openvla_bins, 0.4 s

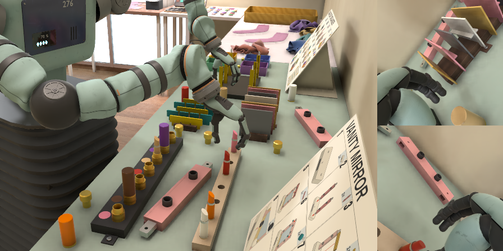R 91 36 862, -1 90 43, 92 18 -35, 40, tips 13 13 105, 20 65 105, 5 65 106. L 125 -156 1310, -1 90 43, -92 -18 34, 49, tips 13 -8 104, 20 -70 105, 5 -70 105. Base. Camera 513, 1 -90 -43

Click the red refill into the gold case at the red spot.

127 131 129 128 128 128 117 128 130 128 128 126 128 128 126 128 128 128 127 128 128 128 157 128 128 128 128 128 128 128 128 128 128 128 128
